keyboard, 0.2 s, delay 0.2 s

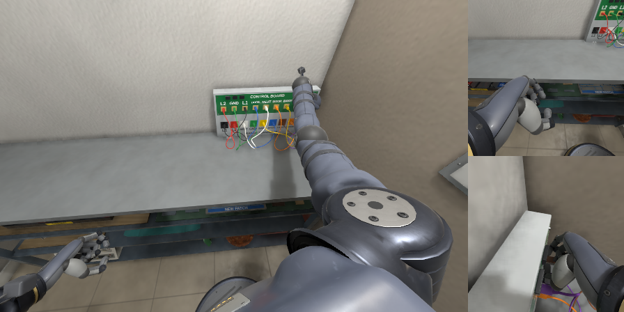R 391 430 784, 2 86 51, 100 0 -3, 8, tips 13 31 105, 18 64 108, 6 44 65, -10 42 57, -23 42 52. L -354 514 116, 52 82 24, 41 0 -91, 13, tips 17 -27 107, 17 -67 107, 7 -44 74, -10 -40 66, -22 -39 60. Base. Head -34 46. Camera 604, 0 72 70, 100 0 0

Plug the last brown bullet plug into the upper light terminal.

R> a4 r13 s18 q1 z7 thumb 1 -1 0 middle 0 -1 5 ring 0 0 2 little 0 0 1
